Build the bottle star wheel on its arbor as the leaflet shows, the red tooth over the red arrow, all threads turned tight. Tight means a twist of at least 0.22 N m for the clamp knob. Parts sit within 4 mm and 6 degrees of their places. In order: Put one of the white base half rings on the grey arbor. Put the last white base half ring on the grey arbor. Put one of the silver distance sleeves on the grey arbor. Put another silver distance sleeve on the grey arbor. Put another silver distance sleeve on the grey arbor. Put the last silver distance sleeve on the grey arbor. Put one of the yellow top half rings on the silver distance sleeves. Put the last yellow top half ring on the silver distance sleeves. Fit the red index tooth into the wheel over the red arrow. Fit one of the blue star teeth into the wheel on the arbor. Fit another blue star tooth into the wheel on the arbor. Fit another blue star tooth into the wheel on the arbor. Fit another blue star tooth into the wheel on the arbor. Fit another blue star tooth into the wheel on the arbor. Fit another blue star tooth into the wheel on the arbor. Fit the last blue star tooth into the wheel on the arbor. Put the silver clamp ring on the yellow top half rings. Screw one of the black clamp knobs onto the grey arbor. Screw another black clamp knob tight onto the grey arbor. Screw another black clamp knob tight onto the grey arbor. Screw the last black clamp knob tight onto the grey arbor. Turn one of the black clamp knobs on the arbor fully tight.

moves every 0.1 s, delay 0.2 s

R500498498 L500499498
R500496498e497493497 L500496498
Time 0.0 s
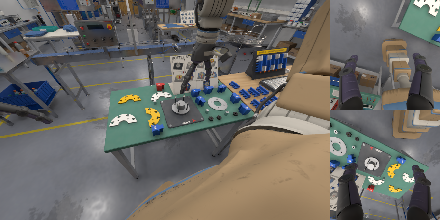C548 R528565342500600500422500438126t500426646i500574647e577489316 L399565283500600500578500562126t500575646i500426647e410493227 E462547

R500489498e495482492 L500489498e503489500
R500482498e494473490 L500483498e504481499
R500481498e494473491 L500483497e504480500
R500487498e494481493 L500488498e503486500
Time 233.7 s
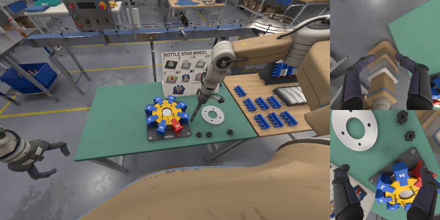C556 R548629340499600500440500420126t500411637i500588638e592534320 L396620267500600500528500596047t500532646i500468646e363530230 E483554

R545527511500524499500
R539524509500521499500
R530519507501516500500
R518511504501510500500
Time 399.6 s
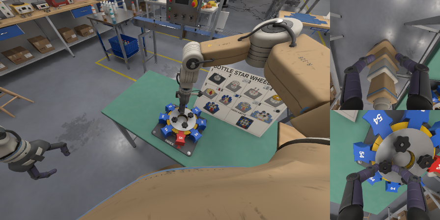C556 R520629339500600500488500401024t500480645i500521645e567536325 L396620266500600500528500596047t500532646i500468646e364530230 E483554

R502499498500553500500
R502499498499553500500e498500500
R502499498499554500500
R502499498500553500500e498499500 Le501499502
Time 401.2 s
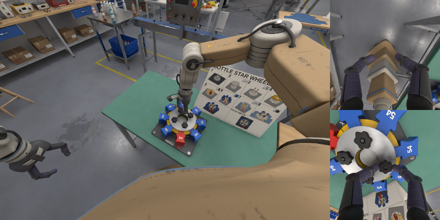C556 R520629339500600500464500593029t500478645i500524646e567537325 L396620266500600500528500596047t500532646i500468646e364530231 E483554

R500498499500449500500t500498500i500501500e495490500
R501498499500447500500i500501500
R501498499500447500500t500498500
R501499499500446500500t500498501i500501500e493490499
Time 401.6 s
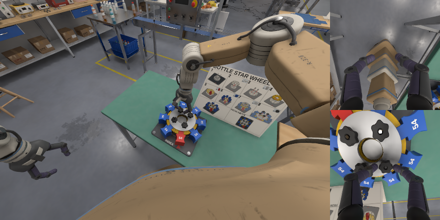C556 R520629339500600500419500558035t500475645i500526646e566534325 L396620266500600500528500596047t500532646i500468646e363530230 E483554

R501499499500446500500t500498501
R501499499500447500500
R501499499500448500500
R501498499500448500500
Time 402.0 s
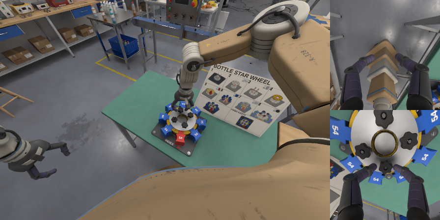C556 R520629339500600500402500482038t500472646i500527646e564529324 L396620266500600500528500596047t500532646i500468646e363529230 E483554

R501499499500447500500
R501499499500447500500e498501500
R501499499500448500500
R502499499500446500500e500502500
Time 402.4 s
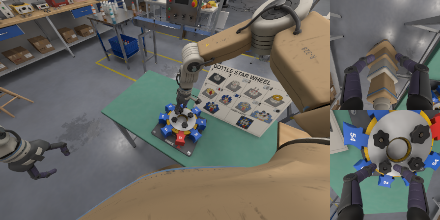C556 R520629339500600500444500417039t500472646i500527646e562526324 L396620267500600500528500596047t500532646i500468646e363529230 E483554

R501498499500446500500
R501499499500448500500e501504501
R501499499500447500500
R502499499500446500500e501503501
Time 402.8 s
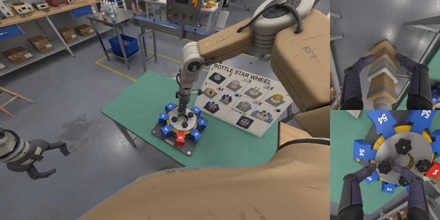C556 R520628339501600500519500402039t500472646i500527646e562526324 L396619266500600500528500596047t500532646i500468646e363529230 E483554

R501498500500447500500
R501499500500448501500e499501500
R501499499500447501500
R501499498500447500500e499501500
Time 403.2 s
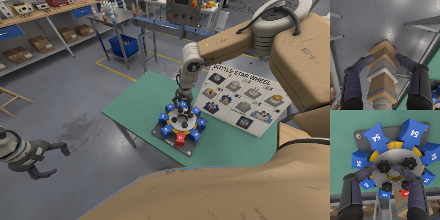C556 R520629339501600500583499444039t500472646i500527646e562527324 L396620267500600500528500596047t500532646i500468646e363529230 E483554

R501498499501447500500
R502499499500447500500e499502500
R501499499500448500500
R501499499500450500500t500506500i500495500e498499500
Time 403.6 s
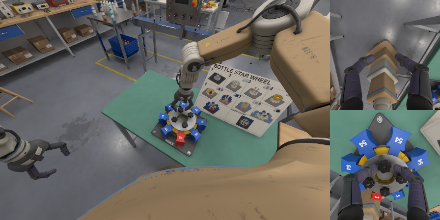C556 R520629339500600500598500521039t500472646i500527646e562526324 L396619266500600500528500596047t500532646i500468646e363529230 E483554

R501498499500466500500t500503499i500496499
R501499499500484500500t500514496i500480494
Rt500505500i500496500
Rt500502500i500498500
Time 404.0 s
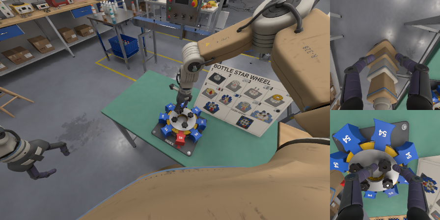C556 R520629339500600500564500577033t500475646i500525646e562525324 L396619267500600500528500596047t500532646i500468646e364529230 E483554

Rt500514495i500479492
Rt500527487i500461479
R502499499500504501500t500531483i500455472
R502499499500522501500i500457474
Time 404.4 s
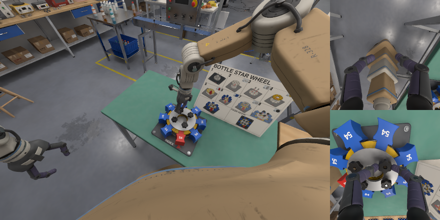C556 R520629339500600500560500580026t500478645i500521645e562525324 L396620267500600500528500596047t500532646i500468646e363529230 E483554

R502499499500543500500t500532483i500456473
R501499499500552500500
R501499499500554500500
R502499499500555500500
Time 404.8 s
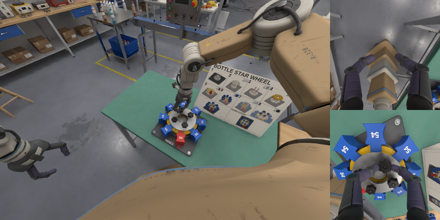C556 R520629339500600500588500548024t500479645i500520645e564527324 L396620266500600500528500596047t500532646i500468646e364529230 E483554

R502499499500555500500
R502498499500555500500
R502499499500555500500
R502499500500555500500
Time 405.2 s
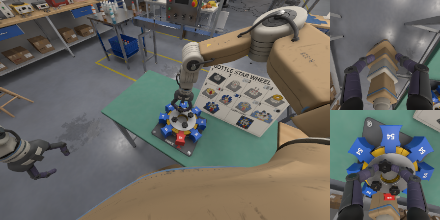C556 R520629338500600500595500469024t500479645i500520645e566532325 L396620266500600500528500596047t500532646i500468646e364529230 E483554

R502499500500555500500e500506501
R502499499500555500500e498501500
R502499499500555500500
R502499500500554500500e498499501
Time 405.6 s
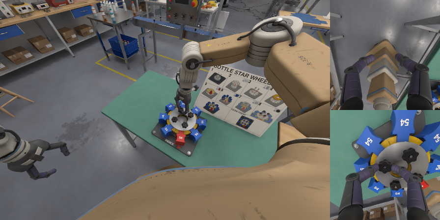C556 R520629339500600500542500409024t500479645i500520645e567536325 L396619266500600500528500596047t500532646i500468646e364529230 E483554

R503498500500555500500
R503498499500555500500e498499500 Le501501502
R503499499500555500500e498499500 Le500501501
R503499499500555500500
